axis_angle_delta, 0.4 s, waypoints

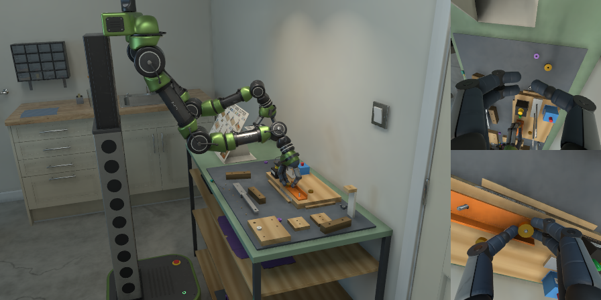R 625 -348 56, 0 -1 -100, -45 89 0, 20, tips 0 -21 145, 12 16 146, -12 16 146. L 646 15 179, -15 0 -99, 99 1 -15, 15, tips 0 16 130, 12 -15 131, -12 -16 130. Base. Camera -40 -1781 778, 24 91 -34, 96 -27 -3

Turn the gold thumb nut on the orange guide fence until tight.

right position: 0.0 -0.1 0.0; rotation: 0.02 0.01 -1.00 4.9; gripper: 0.1; thumb: 0.0 1.8 -0.8; index: 0.0 -1.4 -0.5; middle: 0.0 -1.5 -0.6
left position: 0.0 0.0 0.0; gripper: 1.5; thumb: 0.0 0.0 0.0; index: 0.0 -0.1 0.0; middle: 0.0 0.0 0.0
base: 0.0 0.0 0.0
